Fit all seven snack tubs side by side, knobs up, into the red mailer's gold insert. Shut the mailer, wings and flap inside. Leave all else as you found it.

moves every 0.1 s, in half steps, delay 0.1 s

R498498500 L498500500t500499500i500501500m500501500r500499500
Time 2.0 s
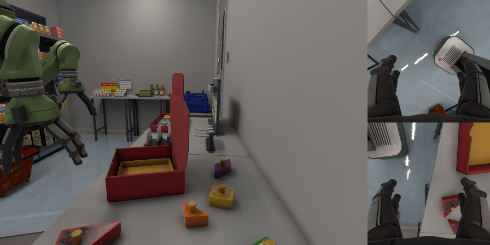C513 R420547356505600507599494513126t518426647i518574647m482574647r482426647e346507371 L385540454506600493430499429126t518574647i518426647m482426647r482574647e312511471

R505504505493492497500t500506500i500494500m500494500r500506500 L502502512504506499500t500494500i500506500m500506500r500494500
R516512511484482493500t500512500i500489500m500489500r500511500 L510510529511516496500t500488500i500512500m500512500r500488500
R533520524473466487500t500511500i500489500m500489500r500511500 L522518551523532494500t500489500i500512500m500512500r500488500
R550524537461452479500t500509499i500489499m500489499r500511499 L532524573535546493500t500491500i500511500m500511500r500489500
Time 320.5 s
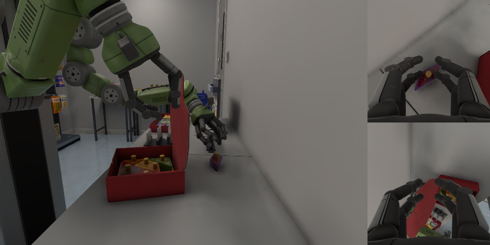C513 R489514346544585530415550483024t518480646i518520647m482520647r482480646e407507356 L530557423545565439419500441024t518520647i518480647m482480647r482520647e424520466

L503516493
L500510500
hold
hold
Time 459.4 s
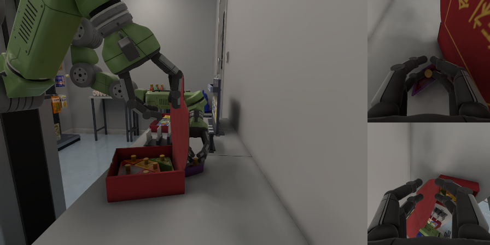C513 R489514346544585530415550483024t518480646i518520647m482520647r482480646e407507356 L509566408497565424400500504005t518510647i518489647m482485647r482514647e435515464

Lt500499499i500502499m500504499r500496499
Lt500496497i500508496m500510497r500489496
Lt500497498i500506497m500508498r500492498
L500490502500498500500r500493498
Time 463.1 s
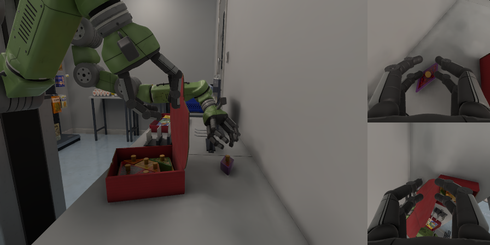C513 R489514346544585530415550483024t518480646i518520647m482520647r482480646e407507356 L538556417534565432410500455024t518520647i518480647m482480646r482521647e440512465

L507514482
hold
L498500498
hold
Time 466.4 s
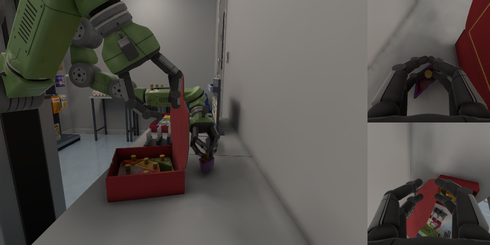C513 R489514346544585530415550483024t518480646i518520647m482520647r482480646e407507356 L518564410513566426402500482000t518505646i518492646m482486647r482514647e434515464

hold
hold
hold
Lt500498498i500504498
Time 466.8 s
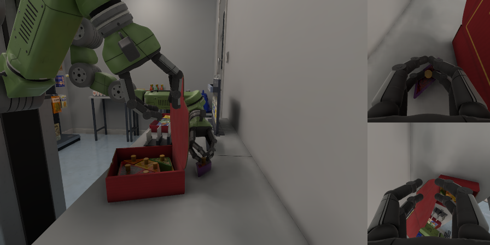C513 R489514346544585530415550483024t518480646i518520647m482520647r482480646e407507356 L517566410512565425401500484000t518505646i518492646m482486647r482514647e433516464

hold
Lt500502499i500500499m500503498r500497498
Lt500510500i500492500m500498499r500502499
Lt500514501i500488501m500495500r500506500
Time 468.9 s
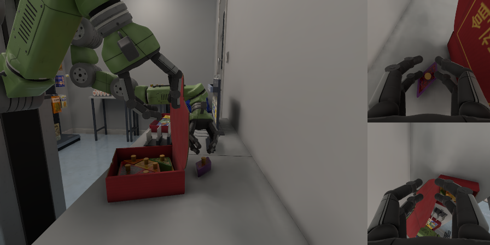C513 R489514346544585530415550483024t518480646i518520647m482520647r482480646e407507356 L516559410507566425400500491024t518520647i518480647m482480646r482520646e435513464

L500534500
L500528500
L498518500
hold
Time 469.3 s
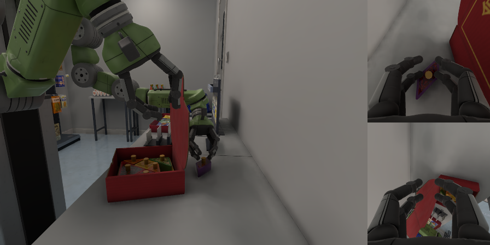C513 R489514346544585530415550483024t518480646i518520647m482520647r482480646e407507356 L517566410506566425400500491024t518520647i518480647m482480646r482520646e436514464

hold
hold
Lt500495500i500506500m500504500r500496500
hold
Lt500495500m500504500r500496500
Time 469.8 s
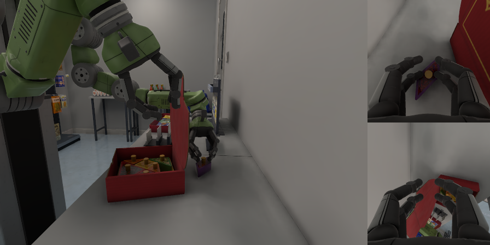C513 R489514346544585530415550483024t518480646i518520647m482520647r482480646e407507356 L517566410507566425400500491022t518519647i518481647m482480646r482520646e436515464

Lt500495500i500506500m500504500r500495500
Lt500495500i500506500m500504500
Lt500495500i500506500m500504500r500495500
Lt500495500i500506500m500499500r500501500
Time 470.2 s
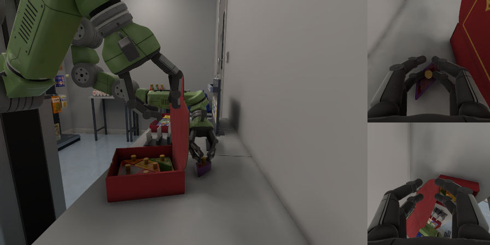C513 R489514346544585530415550483024t518480646i518520647m482520647r482480646e407507356 L517566410507566425400500491008t518512647i518488647m482485647r482515647e436515464

Lt500495500i500506500m500499500r500501500
Lt500495500
Lt500498498i500505497m500506498r500493498
L502490502t500495497i500510495m500512496r500488496
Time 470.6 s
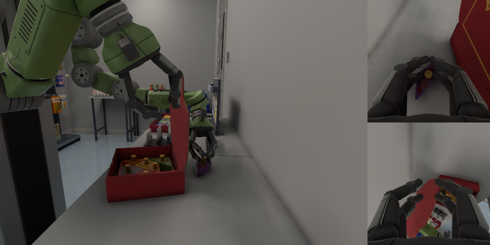C513 R489514346544585530415550483024t518480646i518520647m482520647r482480646e407507356 L517566410507566425400500491000t518507647i518493648m482484647r482516647e436515464

L508474500t500497498i500507497m500509498r500491498
L532466498i500505498
L564470493i500505498m500507498
L586484491500502500500
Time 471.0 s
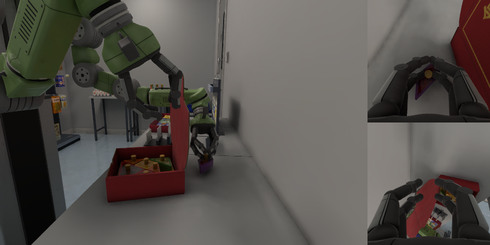C513 R489514346544585530415550483024t518480646i518520647m482520647r482480646e407507356 L518564410507566425400500491000t518507646i518495647m482486647r482514647e439513464

L592502492
L576518495502502500500
L546526497
L518524498
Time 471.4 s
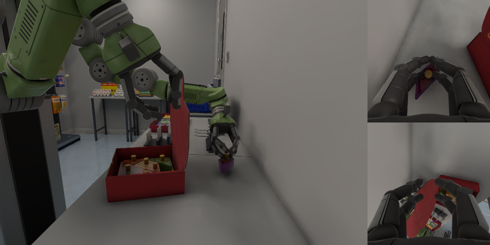C513 R490514346544585530415550483024t518480646i518520647m482520647r482480646e407507356 L538563408505566425400499493000t518507646i518495647m482486647r482513647e460502462

Lt500497499
Li500504498
hold
hold
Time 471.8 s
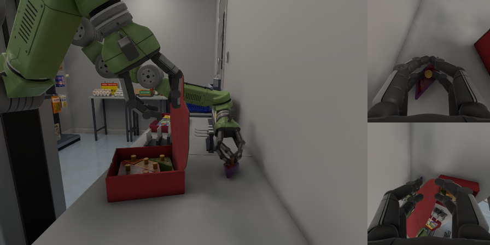C513 R489514346544585530415550483024t518480646i518520647m482520647r482480646e407507356 L540566407505566425400499493000t518507646i518495647m482486647r482513647e464501461

hold
hold
hold
hold
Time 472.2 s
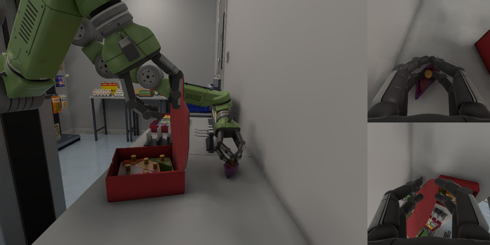C513 R490514346544585530415550483024t518480646i518520647m482520647r482480646e407507356 L540566407505566425400499493000t518507646i518494647m482486647r482513647e464501461

Lt500499499i500503498m500506498r500494498
Lt500505500i500496500m500502499r500498499
Lt500511500i500488500m500496499r500504499
Lt500513500i500485500m500494499r500506499
Lm500494499r500506499
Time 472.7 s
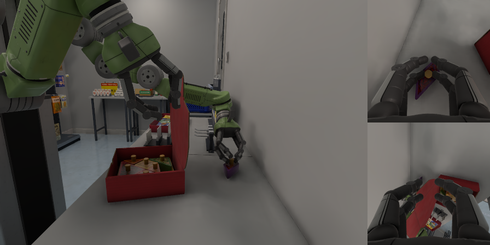C513 R489514346544585530415550483024t518480646i518520647m482520647r482480646e407507356 L540566407505566425400500493010t518514646i518488646m482484647r482515647e464501461

Lm500496500
Lt500501500i500498500r500502500
Lt500499500
L498490500
L498474502
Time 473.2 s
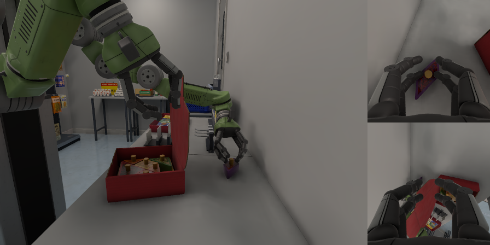C513 R489514346544585530415550483024t518480646i518520647m482520647r482480646e407507356 L540566407505566425400500493025t518521646i518479646m482480646r482520646e464501461

L503458504498494498500
L512450508498484498500
L510456508498476498500
L494472501498476500500e453530501
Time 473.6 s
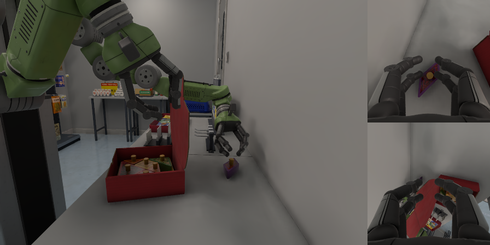C513 R489514346544585530415550483024t518480646i518520647m482520647r482480646e407507356 L542559408510565425401500487025t518520646i518479646m482480646r482520646e461501462

L481496496500480500500
L485516495500484500500
L491524498500490500500
L496516499
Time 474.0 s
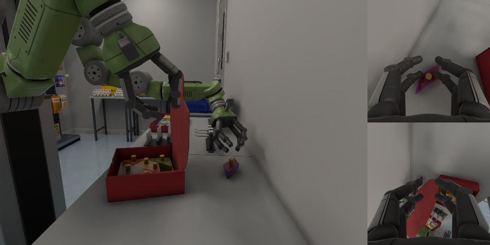C513 R489514346544585530415550483024t518480646i518520647m482520647r482480646e407507356 L541557408521565427404500472024t518520646i518479646m482480646r482520646e451507462

hold
hold
hold
L498512500
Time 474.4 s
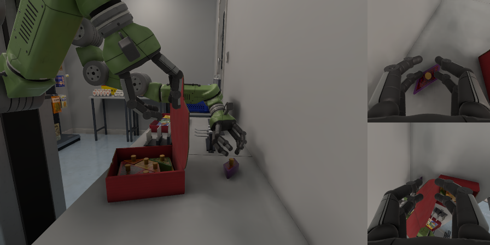C513 R490514346544585530415550483024t518480646i518520647m482520647r482480646e407507356 L541560408522565428404500471024t518520646i518479646m482480646r482520646e450508462

L498526500
L498532500
L500526500
L498518500
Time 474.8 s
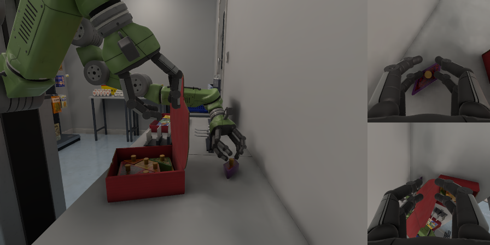C513 R489514346544585530415550483024t518480646i518520647m482520647r482480646e407507356 L541565408522565428404500471024t518520646i518479646m482480646r482520646e451509462

hold
hold
hold
hold
Lt500498500i500502500m500502500r500498500
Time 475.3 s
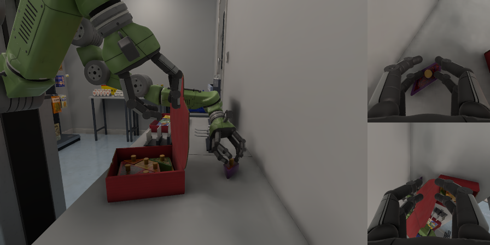C513 R489514346544585530415550483024t518480646i518520647m482520647r482480646e407507356 L541566408522565428404500471024t518520646i518479646m482480646r482520646e451510462

Lt500496500i500504500m500504500r500496500
Li500504500
Lt500496500i500504500m500504500r500496500
Lt500496500i500504500m500504500r500496500
Lt500496500i500504500m500504500r500496500
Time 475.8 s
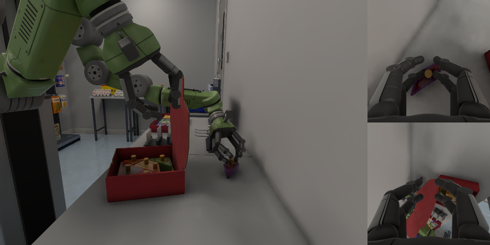C513 R489514346544585530415550483024t518480646i518520647m482520647r482480646e407507356 L541566408522565428404500471017t518516646i518483646m482483646r482516646e451510462

Lt500496500i500504500m500501500r500496500
Lt500496500i500504500m500499500r500501500
Lt500496500i500504500
Lt500496500i500504500
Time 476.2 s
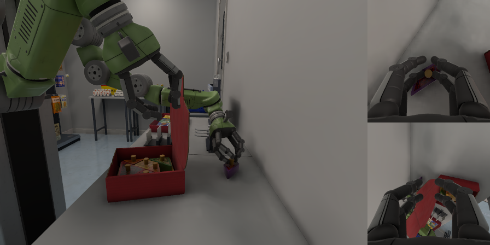C513 R489514346544585530415550483024t518480646i518520647m482520647r482480646e407507356 L541566408522565428404500471007t518511646i518488646m482484647r482515647e451510462

Lt500496500i500505500
Lt500496500i500505500
Li500505500
Lt500498499i500504498m500506499r500495499
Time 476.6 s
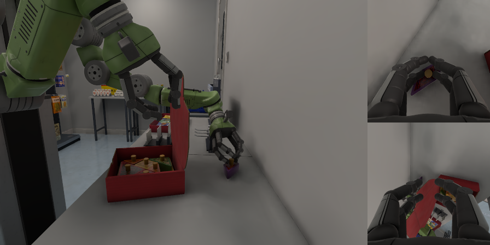C513 R489514346544585530415550483024t518480646i518520647m482520647r482480646e407507356 L541566408522565428404500471000t518506647i518492647m482484647r482516647e451510462

L496496501t500498500i500503499m500502500r500498500
L490482502500502500500i500503499m500505500r500495500
L478468502500504500500t500497499i500506498m500504499r500496499
L448468506500512500500t500496498i500507497m500505498r500495498
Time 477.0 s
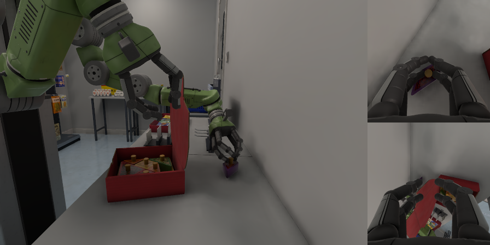C513 R490514346544585530415550483024t518480646i518520647m482520647r482480646e407507356 L540564408522565428404500472000t518506647i518493647m482485647r482515647e451510462

L418478508500518500500
L404496511500516500500
L408510510498512500500
L434524507498508500500
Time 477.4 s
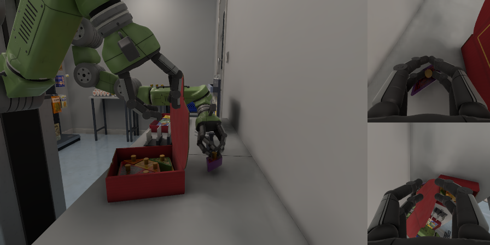C513 R489514346544585530415550483024t518480646i518520647m482520647r482480646e407507356 L523562409515566426402501481000t518506647i518493647m482486647r482514647e439513463

L464530503
L486522501t500497498
Li500505497
L498498502500502500500
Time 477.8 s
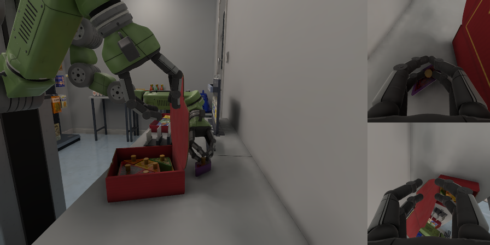C513 R490514346544585530415550483024t518480646i518520647m482520647r482480646e407507356 L516566410513565425401500483000t518506647i518493647m482486647r482514647e432517464

Li500505498
hold
Lt500498498
Lt500498499i500505498
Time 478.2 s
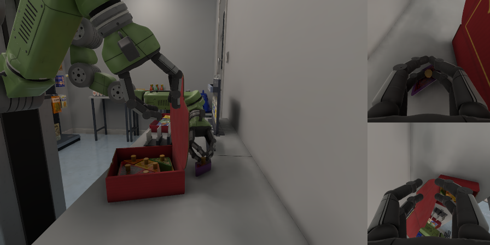C513 R489514346544585530415550483024t518480646i518520647m482520647r482480646e407507356 L516566410512565425401500484000t518506646i518493647m482486647r482514647e432516464

hold
Lt500502500i500500499m500502499r500498499
Lt500509500i500491500m500498499r500502499
L498498500t500514500i500486500m500495500r500505500
Li500486501m500495500r500505500
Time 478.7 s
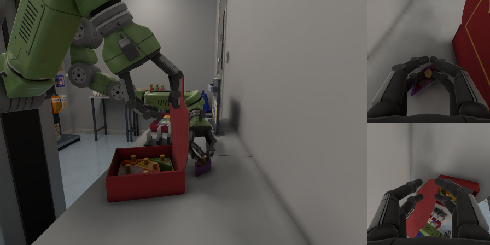C513 R489514346544585530415550483024t518480646i518520647m482520647r482480646e407507356 L516566410512565425401500484005t518512646i518490646m482484646r482516646e432516464

hold
Li500496500
Li500499500
L498496500t500499500i500501500
L498484500
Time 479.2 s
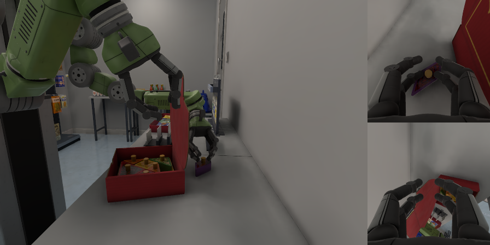C513 R489514346544585530415550483024t518480646i518520647m482520647r482480646e407507356 L516566410512565425401500484026t518521646i518479647m482480646r482520646e432516464

L498468502
L499458515
L500456522
L500466508
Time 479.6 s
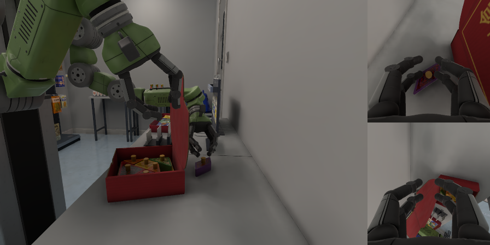C513 R489514346544585530415550483024t518480646i518520647m482520647r482480646e407507356 L517562410512565425401501484024t518520646i518480647m482480646r482520646e432515465

L500480488500500502500
L499504484
L498518490
L497518496
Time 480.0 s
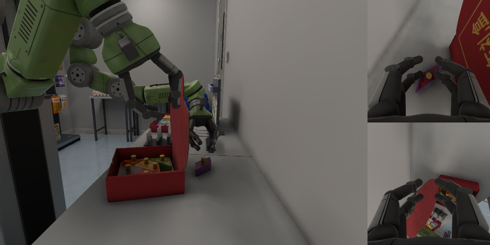C513 R489514346544585530415550483024t518480646i518520647m482520647r482480646e407507356 L517557411512566425401500484024t518520646i518480647m482480647r482520646e432513465

hold
hold
L496498501
L498500500
